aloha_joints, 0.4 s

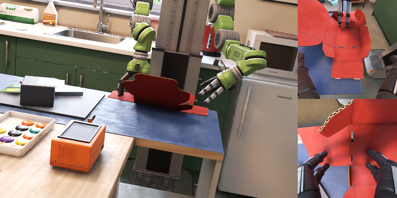R joints -11 -27 61 62 145 104 71, 470 -128 20, 17 0 -99, 5 100 1, 99, tips 18 -58 146, 18 57 147, -18 57 147, -18 -57 147. L joints 18 -16 54 53 91 -129 30, 456 139 66, 2 -72 -70, -100 5 -7, 126, tips 18 101 127, 18 -102 129, -18 -102 129, -18 102 129. Torso joints 814. Base. Camera 1889 56 452, -95 -8 -29, -13 98 14
[0.315, -0.272, 0.940, 0.927, 1.596, -2.257, 0.520, 1.00, 0.018, 0.101, 0.127, 0.018, -0.102, 0.129, -0.018, -0.102, 0.129, -0.018, 0.102, 0.129, -0.196, -0.468, 1.060, 1.083, 2.539, 1.822, 1.243, 0.78, 0.018, -0.058, 0.146, 0.018, 0.057, 0.147, -0.018, 0.057, 0.147, -0.018, -0.057, 0.147, 0.814, 0.000, 0.000, 0.000]

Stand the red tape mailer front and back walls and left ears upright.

[0.313, -0.252, 0.929, 0.914, 1.591, -2.251, 0.515, 1.00, 0.018, 0.100, 0.128, 0.018, -0.102, 0.128, -0.018, -0.103, 0.128, -0.018, 0.102, 0.128, -0.222, -0.456, 1.031, 1.067, 2.510, 1.788, 1.291, 0.79, 0.018, -0.055, 0.147, 0.018, 0.060, 0.148, -0.018, 0.057, 0.147, -0.018, -0.058, 0.146, 0.813, 0.000, 0.000, 0.000]
